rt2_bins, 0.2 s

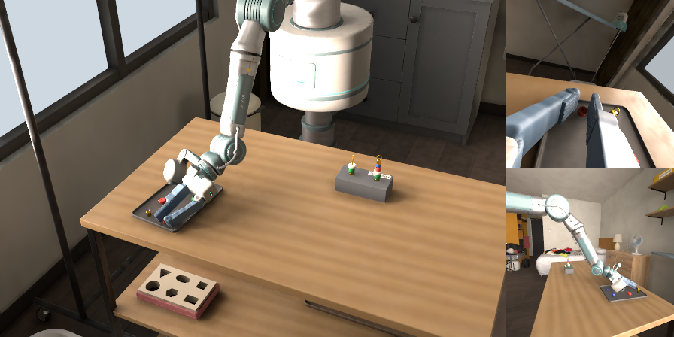R 872 46 23, 89 -21 -41, -18 -98 11, 18. Base. Camera 1719 968 989, -67 -49 -56, -58 82 -3

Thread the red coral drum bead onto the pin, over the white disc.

0 127 128 128 128 128 128 226 128 128 128
